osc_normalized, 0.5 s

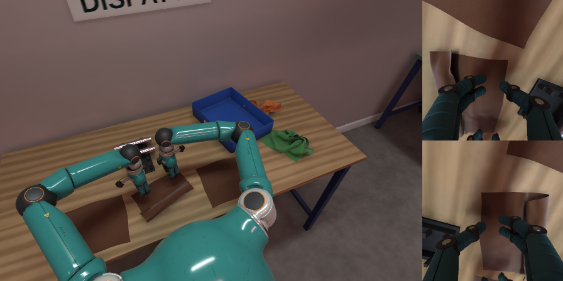R 493 -114 53, 6 0 -100, -99 -16 -6, 21, tips 0 -20 145, 12 18 146, -12 18 146. L 475 27 56, 5 1 -100, 99 16 5, 22, tips 0 21 145, 12 -18 146, -12 -19 146. Base. Camera -181 104 977, 58 -37 -72, -53 -85 1

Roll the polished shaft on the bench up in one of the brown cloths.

[0.034, -0.004, -0.081, -0.008, 0.056, 0.000, 0.63, 0.000, 0.000, 0.000, 0.000, 0.000, 0.000, 0.000, 0.000, 0.000, 0.035, 0.004, -0.087, -0.008, 0.058, 0.000, 0.63, 0.000, 0.000, 0.000, 0.000, 0.000, 0.000, 0.000, 0.000, 0.000, 0.000, 0.000, 0.000]
